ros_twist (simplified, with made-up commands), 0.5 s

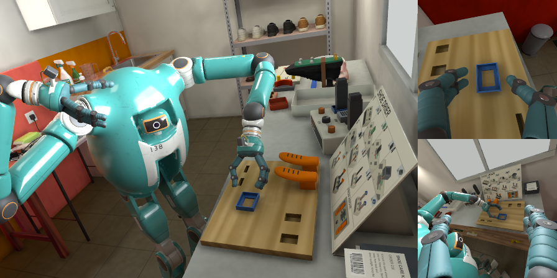R 295 -225 445, 54 76 -37, 68 -65 -34, 126, tips 0 -75 146, 12 74 147, -12 74 147. L 482 38 83, 26 -66 -71, -96 -25 -12, 68, tips 0 43 145, 12 -42 146, -12 -42 147. Base. Camera 1030 -527 644, -69 57 -44, 70 69 -20

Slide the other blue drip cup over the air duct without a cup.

right_twist: {linear: {x: 0.000, y: 0.000, z: 0.000}, angular: {x: 0.00, y: 0.00, z: 0.00}}
right_gripper: {position: 0.126}
right_thumb: {thumb_x: 0.000, thumb_y: 0.000, thumb_z: 0.000}
right_index: {index_x: 0.000, index_y: 0.000, index_z: 0.000}
right_middle: {middle_x: 0.000, middle_y: 0.000, middle_z: 0.000}
left_twist: {linear: {x: 0.000, y: 0.000, z: -0.015}, angular: {x: 0.00, y: 0.00, z: 0.00}}
left_gripper: {position: 0.068}
left_thumb: {thumb_x: 0.000, thumb_y: 0.000, thumb_z: 0.000}
left_index: {index_x: 0.000, index_y: 0.000, index_z: 0.000}
left_middle: {middle_x: 0.000, middle_y: 0.000, middle_z: 0.000}
cmd_vel: {linear: {x: 0.000, y: 0.000}, angular: {z: 0.000}}
